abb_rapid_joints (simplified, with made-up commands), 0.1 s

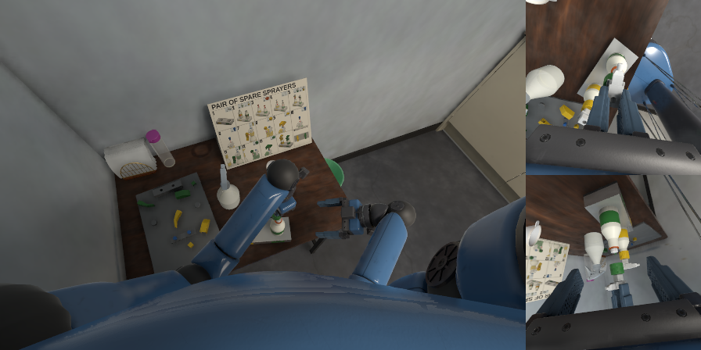R joints 41 -13 101 52 -111 -107, 331 -218 215, 20 80 -56, -97 24 0, 92. L joints -46 10 99 0 -110 160, 368 -80 246, 0 1 -100, -91 -41 0, 17. Torso joints 843. Base. Camera 94 -7 990, 47 -5 -88, -10 -100 0
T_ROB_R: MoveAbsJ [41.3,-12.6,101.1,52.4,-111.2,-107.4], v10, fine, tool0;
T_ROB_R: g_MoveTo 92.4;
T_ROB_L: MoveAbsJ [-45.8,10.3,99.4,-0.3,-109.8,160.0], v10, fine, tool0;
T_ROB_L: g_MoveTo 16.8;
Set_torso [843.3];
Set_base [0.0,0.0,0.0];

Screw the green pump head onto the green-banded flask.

T_ROB_L: MoveAbsJ [-46.8,10.6,97.1,0.1,-107.5,168.7], v150, fine, tool0;
T_ROB_L: g_MoveTo 0.0;
Set_base [-0.1,0.2,0.0];
